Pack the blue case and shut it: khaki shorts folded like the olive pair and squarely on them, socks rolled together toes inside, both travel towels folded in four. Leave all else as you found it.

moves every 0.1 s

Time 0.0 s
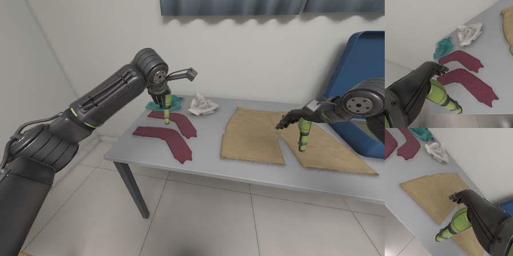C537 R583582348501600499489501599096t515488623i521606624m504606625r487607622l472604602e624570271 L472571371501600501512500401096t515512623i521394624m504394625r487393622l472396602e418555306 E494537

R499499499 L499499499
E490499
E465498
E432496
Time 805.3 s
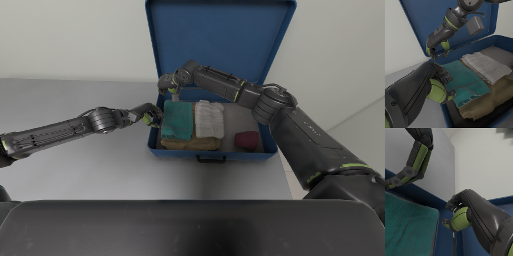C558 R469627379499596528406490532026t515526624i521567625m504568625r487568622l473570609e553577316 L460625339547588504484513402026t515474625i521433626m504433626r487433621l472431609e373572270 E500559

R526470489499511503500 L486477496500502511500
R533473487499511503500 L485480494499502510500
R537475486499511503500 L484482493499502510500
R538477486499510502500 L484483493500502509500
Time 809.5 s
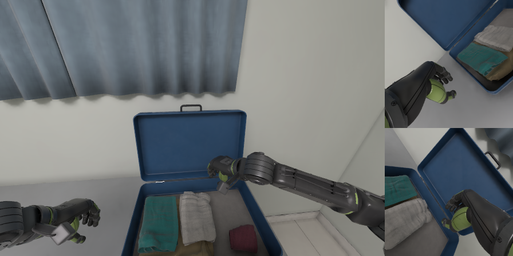C526 R520605356496597526445476580026t515526624i521567625m504568625r487568622l473570609e607577297 L421610313500600500489500401026t515474625i521433626m504433626r487433621l472431609e363563234 E492526

R499490501501501501500 L498500499
R497480503502503502500i500501500r500501500l500501500 L496500498
R494468505503505503500 L493500497500501500500
R492461507504507504500t500499500i500501500m500501500r500501500 L490500497
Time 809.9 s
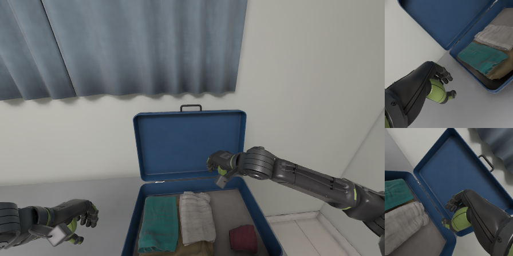C526 R519598358494596528449473582026t515526624i521568625m504568625r487568622l473571609e605575300 L419611312500600500488500401026t515474625i521433626m504433626r487433621l472431609e363563232 E492526

R491457511505507504500 L489501497
R490458513505507504500t500498500i500501500m500501500r500501500l500501500 L489501496500501500500
R490458514504508505500e483484517 L489501496
R490459516504508505500i500501500m500501500r500501500l500501500 L489501497500501500500
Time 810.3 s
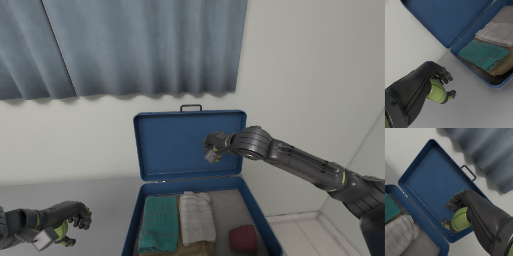C526 R514579364492593535461464585029t515525624i521569625m504569625r487569622l472571609e598569307 L414611311500600500487500401026t515474625i521433626m504433626r487433621l472431609e363562227 E492526

R490460518505508505500l500501500 L490501496500501500500
R489461520505508505500t500499500i500501500m500501500r500501500l500501500 L489501496
R489463521505508505500i500501500l500501500 L488501496500501500500
R488465523505508505500 L488501496
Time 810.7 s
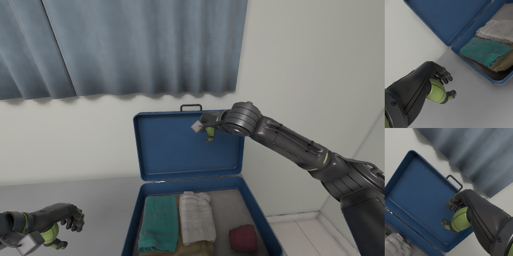C526 R509562373490590543474456586031t514524624i521570625m504570625r487570622l472572609e588563314 L409612310500600500486500401026t515474625i521433626m504433626r487433621l472431609e363561222 E492526

R487467526504506503500 L489501496500501500500
R487469529502504501500 L490501497
R487470531502504501500 L490500497500501500500
R487472533502504501500e471478508 L491500497
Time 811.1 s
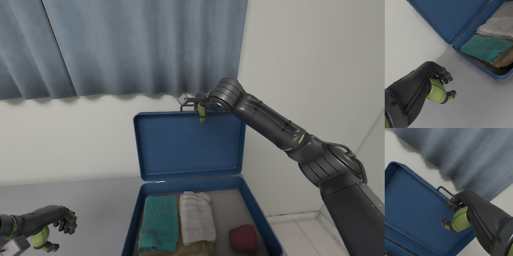C526 R503549386491588546482453586031t514524624i521570625m504570625r487570622l472573609e576556319 L404613309500600500484500401026t515474625i521433626m504433626r487433621l472431609e364559218 E492526

R487475534502503500500e468479507 L491500497
R487476534501503500500e466481505 L492501496500501501500
R487477535501503501500 L492501496
R488478536502503501500 L491500497500501500500
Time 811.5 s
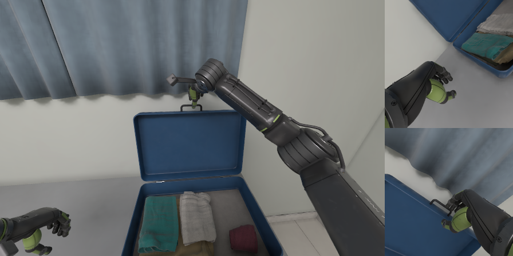C526 R497539401493588547486452587031t514524624i521570625m504570625r487570622l472573609e561547321 L400614308500600500483500401026t515474625i521433626m504433626r487433621l472431609e364558215 E492526

R489482537502503500500 L490501497
R490486535502503500500 L490501496500501500500
R493498531502503501500 L489501496
R496516526502503501500 L488500496501501500500
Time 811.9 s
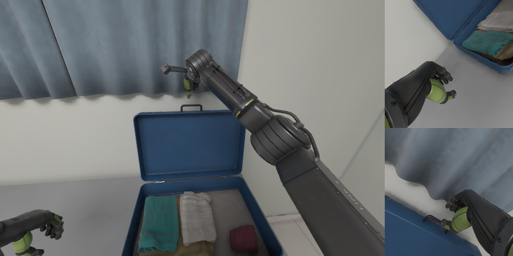C526 R493534416495587549490451587031t514524624i521570625m504570625r487571622l472573609e543539320 L396615307500600500482500402026t515474625i521433626m504433626r487433621l472431609e365557212 E492526

R500526519 L490500496
R502526512 L494500497500501500500
R503517505
Rm500505501 L500499500
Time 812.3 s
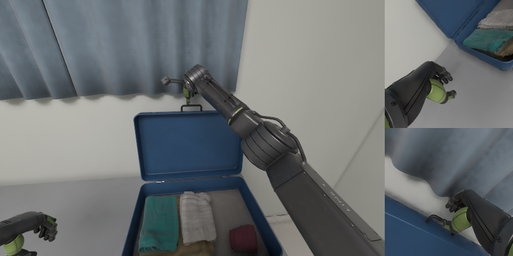C526 R492543422495586550491450586029t514524624i521570625m504566624r487571622l472573609e540543321 L392615306500600500481500402026t515474625i521433626m504433626r487433621l472431609e366557211 E492526

Rm500507502
R502502502m500508502
Rm500509502
Rm500510502
Rm500511503
R502502502m500512503 L502499501
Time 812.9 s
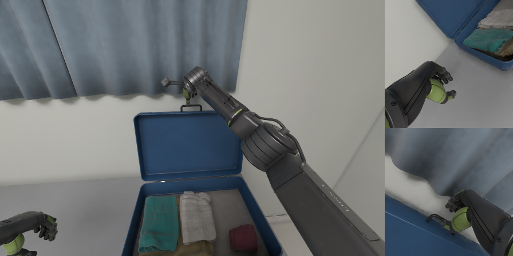C526 R492544423495586551492449586029t514524624i521570625m504566624r487571622l472573609e540544321 L392615306500600500481500402026t515474625i521433626m504433626r487433621l472431609e365557211 E492526

Rm500513503 L501499502
Rm500513503
Rm500514503
Rm500515503
R502502502500499500500t501502500i500499500m500507502r500499500l500499500
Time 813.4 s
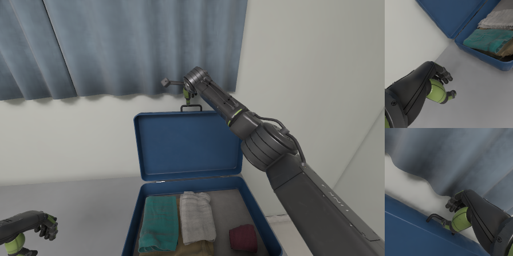C526 R492544423495586551492449586030t514524624i521570625m504566625r487571622l472573609e540544321 L392615307500600500481500402026t515474625i521433626m504433626r487433621l472431609e365557212 E492526

R503503499503499500500t501501500m500508502
R504505495506499500500m500504501r500498500l500497500
R505505492508499501500t500506499i500497500m500499500l500498500e527515505
R506504491507500501500t501513497i500493498m500494498e524511502
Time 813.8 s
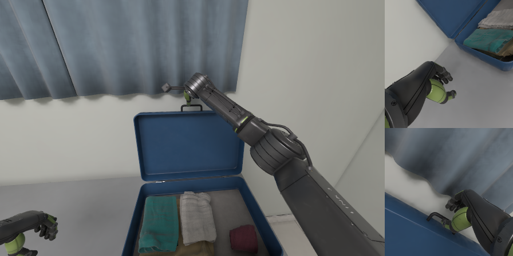C526 R492545421495582556491443582030t515525624i521569625m504570626r487569622l472571609e548549322 L392615306500600500481500402026t515474625i521433626m504433626r487433621l472431609e366557211 E492526

R504500492504500501500t502520494i500490497m500492497
Rt500496501i500501500m500501500
Rt499489503i500505502
hold
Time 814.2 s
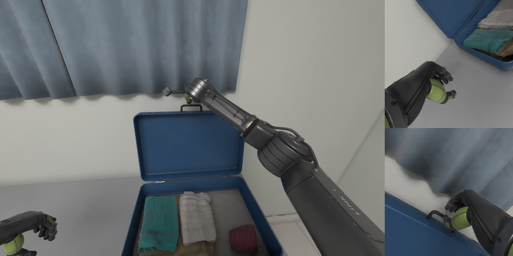C526 R493546419494579561492439579020t516531623i521565625m504566625r487568622l472570609e552550322 L392615306500600500481500402026t515474625i521433626m504433626r487433621l472431609e365557210 E492526

hold
hold
R503499498
R504499498
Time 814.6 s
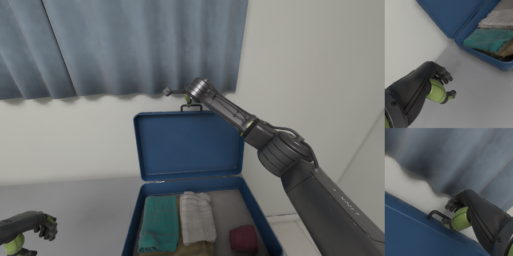C526 R493546419494579561492439579026t515526624i521567625m504568625r487568622l472570609e552550322 L392615306500600500481500402026t515474625i521433626m504433626r487433621l472431609e366557210 E492526

hold
hold
hold
R501500500
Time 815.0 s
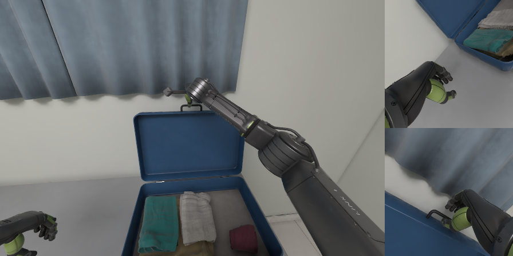C526 R493546419494579560492439579026t515526624i521567625m504568625r487568622l472570609e552551322 L392615306500600500481500402026t515474625i521433626m504433626r487433621l472431609e366557210 E492526

R500502501
R500503502
R501504502
R501504502
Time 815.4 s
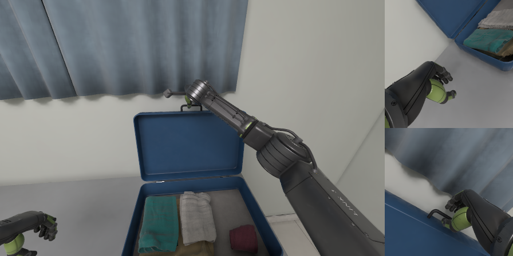C526 R493548420494579560492439579026t515526624i521567625m504568625r487568622l472570609e551551322 L392615306500600500481500402026t515474625i521433626m504433626r487433621l472431609e366557210 E492526

R501503502
R500503502501500500500
R500503502
R500503502
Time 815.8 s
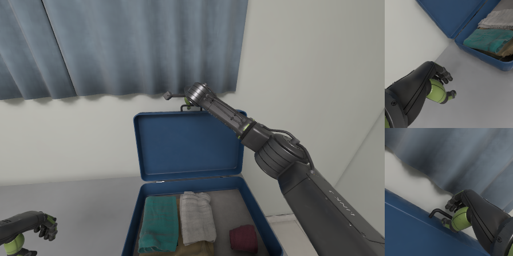C526 R493550422494579561492439579026t515526624i521567625m504568625r487568622l472570609e550552322 L392615306500600500481500402026t515474625i521433626m504433626r487433621l472431609e366557210 E492526

R501503502
R501504502
R501503501
R501500500
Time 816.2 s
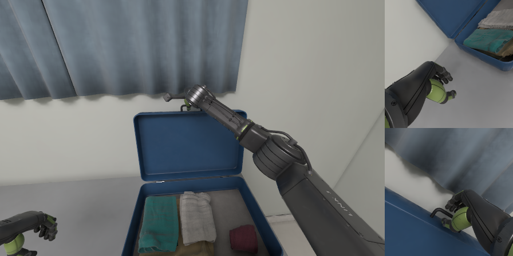C526 R492552423494579561492439579026t515526624i521567625m504568625r487568622l472570609e549553322 L392615306500600500481500402026t515474625i521433626m504433626r487433621l472431609e366557210 E492526

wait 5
R501499499
hold
hold
R501499498500499501500t500501500i500499500m500499500r500499500l500499500
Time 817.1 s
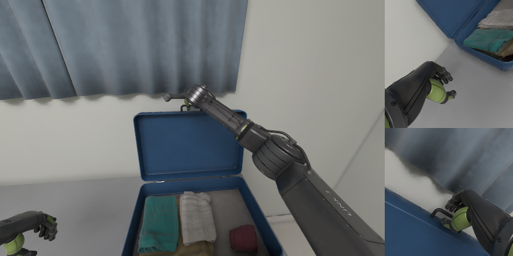C526 R492551423494579561492439578026t515526624i521567625m504567625r487568622l472570609e549553323 L392615306500600500481500402026t515474625i521433626m504433626r487433621l472431609e366557210 E492526

hold
R502499499500500500500t500504499i500498499r500497500l500497500
Rt501512497i500494498m500498499
Rt500504499i500498499m500499500
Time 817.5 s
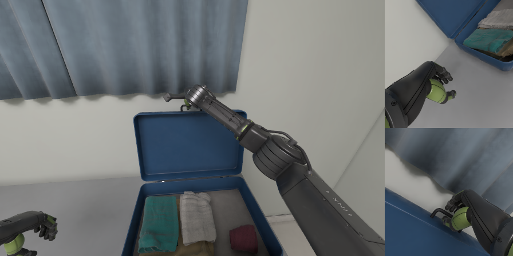C526 R492551423494579561492439578018t515532623i521564624m504566625r487566622l472568609e549553322 L392615306500600500481500402026t515474625i521433626m504433626r487433621l472431609e366557210 E492526

Rt501510497i500495499m500497499
Rt502516494i499491498m500496499r500496500l500496500
Rt502517494m500496499
hold
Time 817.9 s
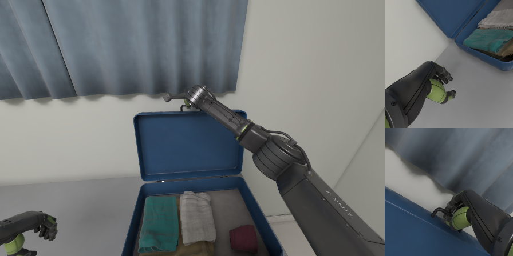C526 R492552423494579561491439579007t516537622i520558623m504561624r487562622l472564609e549553323 L392615306500600500481500402026t515474625i521433626m504433626r487433621l472431609e365557210 E492526

R502498499t502516493i500494497m500498499
Rt503521490i500491496m500497499
Rt503521490i500490496
R502497499t503524489i500486495m500495498r500497500l500497500
hold
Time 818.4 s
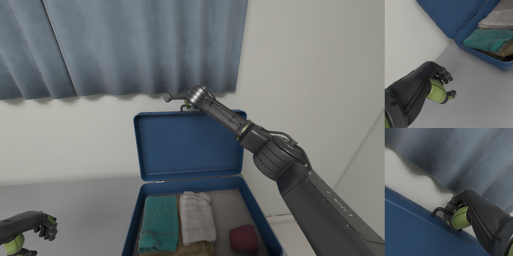C526 R492552423494579561492439579005t516539621i521558624m504559623r487560622l472562609e550553323 L392615306500600500481500402026t515474625i521433626m504433626r487433621l472431609e365557211 E492526

Rt503524489i499485495m500494499r500497500l500497500
Rt503525488i499484494r501494498l500498500
R502498499
hold
R502499499500500501500
hold
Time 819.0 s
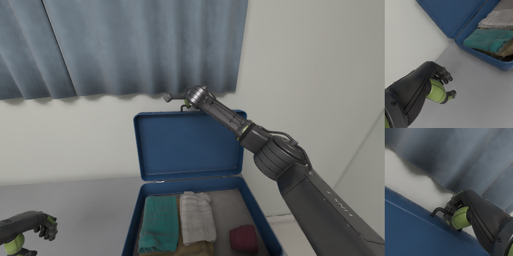C526 R492552423493579561492439578004t516539622i522558624m504559624r488558622l472559609e550553323 L392615306500600500481500402026t515474625i521433626m504433626r487433621l472431609e366557210 E492526

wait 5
Rt502523489i498486494r500496499
Rt502522491i498487495r500497499
Rt501511496i500493498m500498499r500498499
Rt501500500i501500500m500499500r501500500 L502499499
Rt500498500i501502500m500502500r500502500l500502500
Rt500498500i501502500m500503500r500503500l500503500
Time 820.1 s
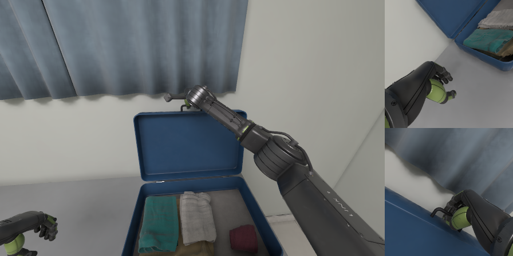C526 R492552423493579561492439578008t516537623i521559624m504559624r488559622l472559609e550553323 L392615306500600500481500402026t515474625i521433626m504433626r487433621l472431609e366557210 E492526

Rl500503500
R501499498i500501500m500501500
Ri500500499
Rt500498500i499500500r500503500l500503500
Rt499497500i500501500m500501500l500505500
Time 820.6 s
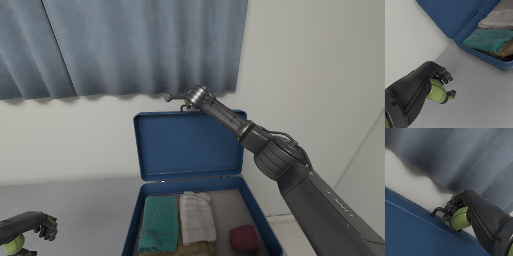C526 R492552423493579561492439579011t516535622i522561624m504562624r487563622l472563609e550554323 L392615306500600500481500402026t515474625i521433626m504433626r487433621l472431609e366557210 E492526

R501499499r500503500
R501500500t499497501i500502501m500501501
R501502501m500501501
R501503502t500497502i499502501m500501501
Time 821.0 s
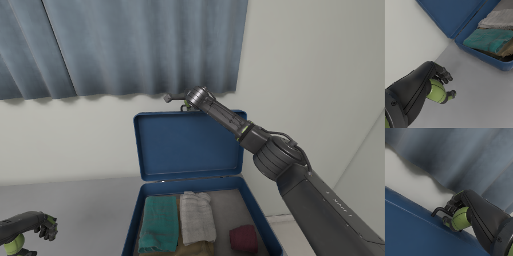C526 R492552423493579561492439578016t515531623i522563625m504563625r487565622l472567609e550554323 L392615306500600500481500402026t515474625i521433626m504433626r487433621l472431609e366557210 E492526

R502503503t500498501l501500500
R502502502r500499499l501499500
R501501501
R501500500r500499500
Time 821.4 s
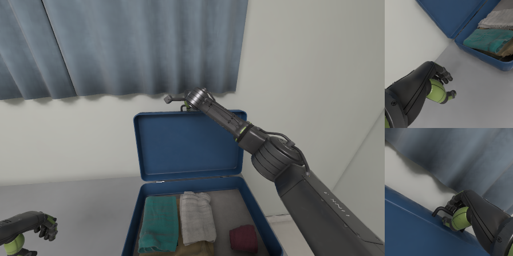C526 R492554425493579561492439579018t515530624i521564625m504563625r487564621l473566609e549554323 L392615306500600500481500402026t515474625i521433626m504433626r487433621l472431609e366557210 E492526

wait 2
Rt500504500i500495500m500495500r500495500l500495500
hold
Rr500496500l500496500
Rt500502499i500498499
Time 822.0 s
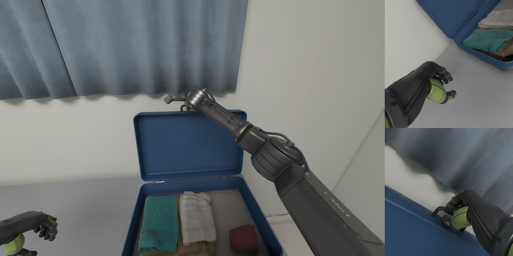C526 R492554425493579561492439579010t515534624i521559625m504559625r487560622l473562609e549554323 L392615306500600500481500402026t515474625i521433626m504433626r487433621l472431609e366557210 E492526

Rt501511497i500493498m501497499
Rt500502500i500498500m500499500
Rt500508498i500495499m500497499
R502499499t501514495i499493497m500496498
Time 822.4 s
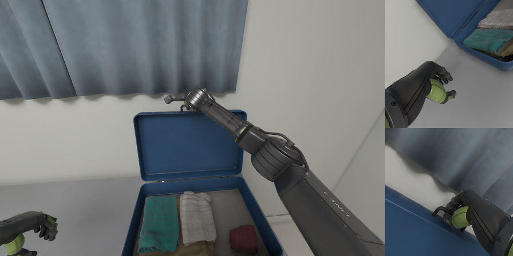C526 R492554425493579561492439579001t516540623i521555625m504557625r487559622l473561609e549554323 L392615306500600500481500402026t515474625i521433626m504433626r487433621l472431609e366557210 E492526

Rt502518493i499490496m501494498r500493500l500492500
Rt503524488i499487494m501493497
Rt504524487i500487494
Rt504525487i500486494m500495498r500497500
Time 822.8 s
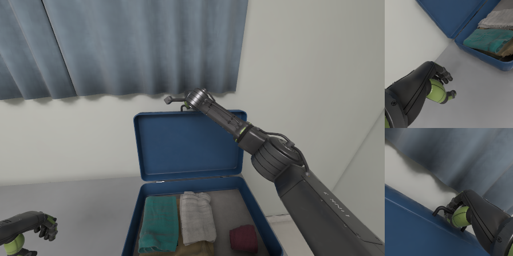C526 R492554425493579561491439579000t515544622i520552623m505551622r487553622l472557610e549554323 L392615306500600500481500402026t515474625i521433626m504433626r487433621l472431609e366557210 E492526

Rr500498500l502495498
Rr500498500
Rt504526486i497486494m500496498r500498500
Rl500496499
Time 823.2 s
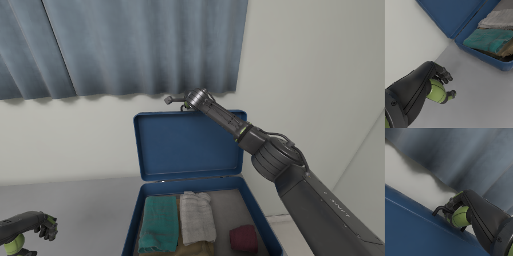C526 R492555425493579561491439578000t516544622i526549624m504549622r487550622l473557610e549554323 L392615306500600500481500402026t515474625i521433626m504433626r487433621l472431609e366557210 E492526

Rm500496498r500498499
Rt502527486
Rm500497499
Rr501496498l500496499
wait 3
R500496497
R500496496
hold
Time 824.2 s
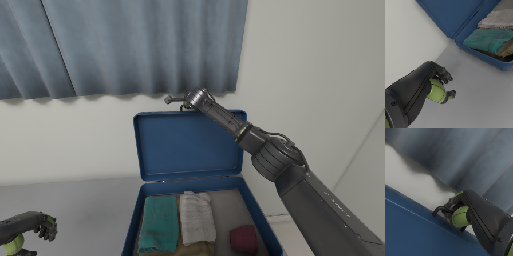C526 R492554424493579561492439579000t516544622i527549624m504547622r487548621l473557610e549554322 L392615306500600500481500402026t515474625i521433626m504433626r487433621l472431609e365557210 E492526

Ri493487494l501496499
R500496497
Ri494485493r501497499
R502495493
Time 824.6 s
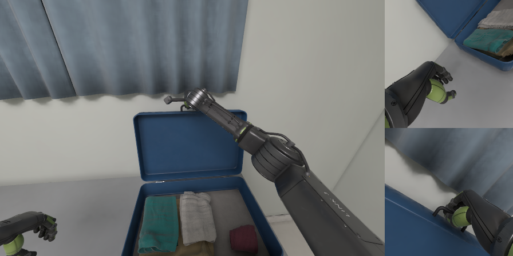C526 R492554424493579561491439579000t515544622i523550624m504547622r488549622l472557610e549554322 L392615306500600500481500402026t515474625i521433626m504433626r487433621l472431609e366557210 E492526

R503494487501501500500t505528485m501496498
R503492481
R502492477
R503491474501501501500
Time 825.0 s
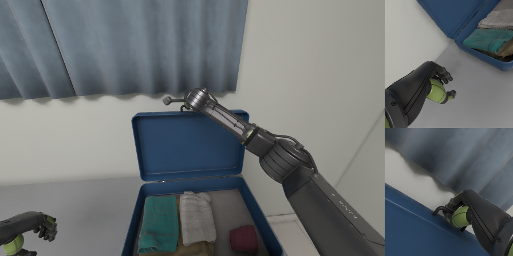C526 R492553417494578562492438578000t515543622i524550624m505547622r488549622l472557610e554556322 L392615306500600500481500402026t515474625i521433626m504433626r487433621l472431609e365557209 E492526

R503491473r500497499e515499499
R503493474
R503493474
R503494474500500500500
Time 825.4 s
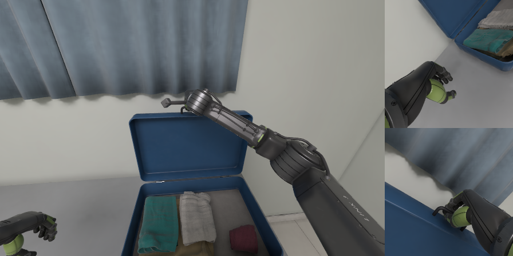C526 R493551408493578563492437577000t515543622i524549624m505547622r487549622l472557610e561557322 L392615306500600500481500402026t515474625i521433626m504433626r487433621l472431609e365557209 E492526

R503495474
R503496474501501500500
R503497475
R503497475
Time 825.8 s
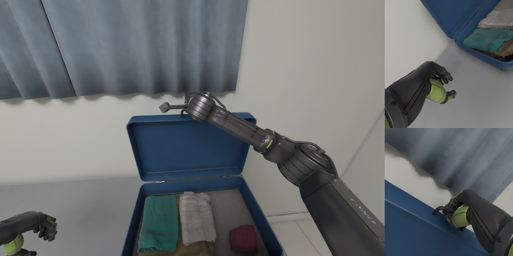C526 R494551397494577564492436576000t515543622i524549624m505547622r487549622l472556610e566558321 L392615306500600500481500402026t515474625i521433626m504433626r487433621l472431609e365557209 E492526

R503498475500500501500e510502498
R503499474e509500498 Le499502502
R503500474e509502498
R503500474500501500500e505502499
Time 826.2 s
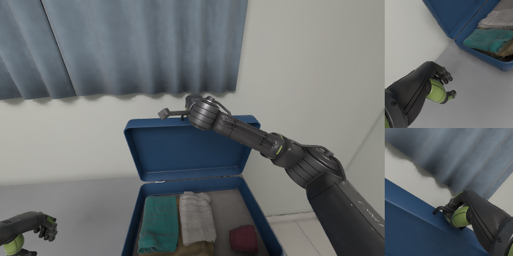C526 R495552387493576564492435576000t515543622i524549624m505547622r487548622l472556610e570559320 L392615306500600500481500402026t515474625i521433626m504433626r487433621l472431609e365557210 E492526

R503501476e504502499
R503501480e505502499
R502500485e503502500
R502499491e501501500
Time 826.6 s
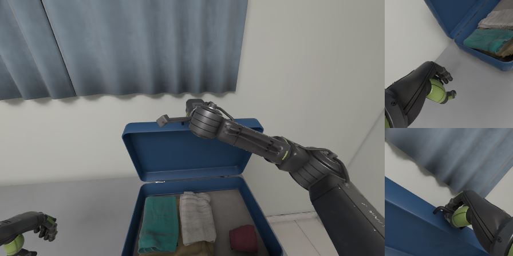C526 R496553380494576565492435575000t515543622i524549624m505547622r487548622l472556610e572560320 L392615306500600500481500402026t515474625i521433626m504433626r487433621l472431609e365557210 E492526

hold
hold
hold
R502499495500500501500l501496499
R502502490
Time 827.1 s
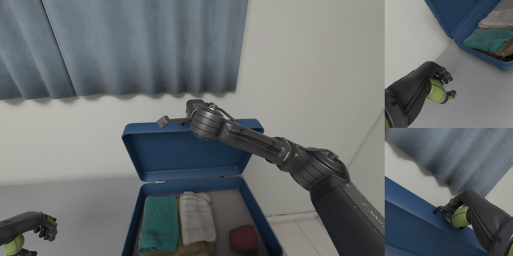C526 R496553379493576565492435575000t515544622i524549624m505547622r487548622l472556610e573560320 L392615306500600500481500402026t515474625i521433626m504433626r487433621l472431609e365557210 E492526

R503505485
R504507482
R504508481t504528485
R504508481e503504499
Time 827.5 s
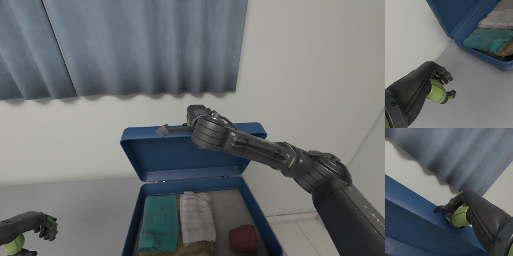C526 R497556372493576565492434575000t515545622i524550624m505547622r487547621l472557610e575562320 L392615306500600500481500402026t515474625i521433626m504433626r487433621l472431609e365557211 E492526

R504508481500501500500i495484492r500499500e504502499
R504508481l501495498e502502499
R504507481e502504499 Le500501500
R504507481t504525486i496483491e502506500
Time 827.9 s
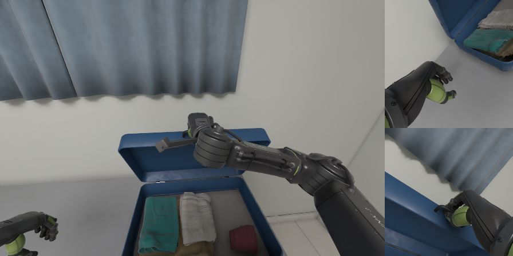C526 R498559365493575565492434575000t515546621i523550625m505548623r487547622l472556610e576564319 L392616306500600500481500402026t515474625i521433626m504433626r487433621l472431609e365558211 E492526

R504508481l501496499e501504500
R504506480501500501500r501496498l500497499
R504507481i498483492
R504508481l501497499
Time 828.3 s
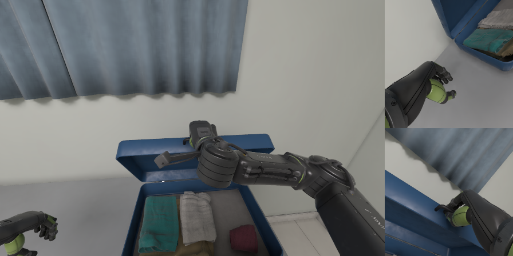C526 R499562357492575566492433574000t514547621i521551625m505548623r488544620l472555609e577566318 L392615306500600500481500402026t515474625i521433626m504433626r487433621l472431609e366558210 E492526

R504508481501501500500
R503509482
R503507485
R503505489500500501500
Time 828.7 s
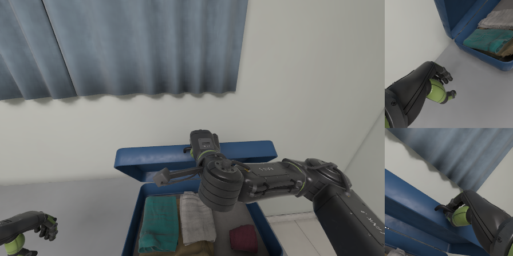C526 R499566349493574567492432573000t515547621i522551625m505548623r488544620l472556609e577568319 L392615306500600500481500402026t515474625i521433626m504433626r487433621l472431609e365558211 E492526

R502503494
R502500498500501500500
hold
hold
hold
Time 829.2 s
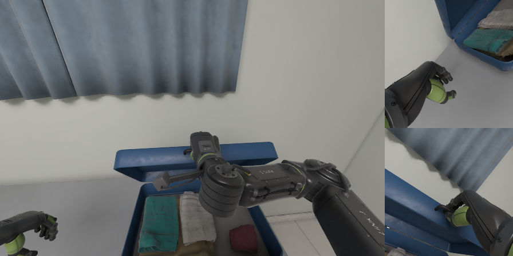C526 R499567348493573568493432573000t515547621i522551625m505548623r488544620l472555609e576569319 L392615306500600500481500402026t515474625i521433626m504433626r487433621l472431609e365558211 E492526

R501499501 B499499500
R501499503 B497499500
R501500504 B496500500
R502500505 B495500500
